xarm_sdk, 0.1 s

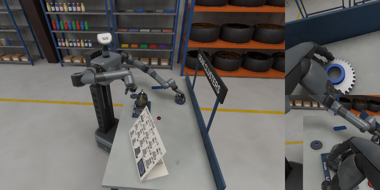R 416 -176 1128, -43 -3 -90, 12 99 -9, 29, tips 17 15 123, 26 77 125, 6 44 75, -13 40 67. L 752 267 864, 19 -39 -90, -85 -53 5, 50, tips 15 -2 124, 28 -93 125, 6 -44 68, -13 -40 60. Base. Camera 1071 -1065 1881, -41 70 -58, 86 50 0
right.set_servo_cartesian([416.2, -175.8, 1128.4, -174.1, -24.6, 170.5])
right.set_gripper_position(255)
right.move_thumb(16.7, 15.2, 123.1)
right.move_index(26.3, 77.3, 124.7)
right.move_middle(5.6, 43.9, 75.0)
right.move_ring(-13.1, 40.0, 66.5)
left.set_servo_cartesian([752.0, 267.1, 863.6, 176.6, -25.1, -56.5])
left.set_gripper_position(443)
left.move_thumb(15.5, -1.8, 123.9)
left.move_index(27.8, -93.0, 125.2)
left.move_middle(5.6, -43.7, 68.0)
left.move_ring(-13.3, -40.5, 60.1)
base.move(0.0, 0.0, 0.0)

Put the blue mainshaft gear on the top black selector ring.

right.set_servo_cartesian([413.4, -202.8, 1136.3, -173.9, -24.9, 170.4])
right.set_gripper_position(257)
right.move_thumb(16.8, 15.6, 123.2)
right.move_index(26.1, 76.5, 124.7)
right.move_middle(5.6, 43.9, 75.1)
right.move_ring(-13.2, 40.1, 66.3)
left.set_servo_cartesian([752.1, 268.3, 858.4, 176.7, -24.9, -56.7])
left.set_gripper_position(311)
left.move_thumb(19.5, -41.2, 118.8)
left.move_index(24.8, -53.6, 121.0)
left.move_middle(5.6, -43.7, 65.0)
left.move_ring(-13.3, -41.5, 57.1)
base.move(0.1, 0.0, 0.0)
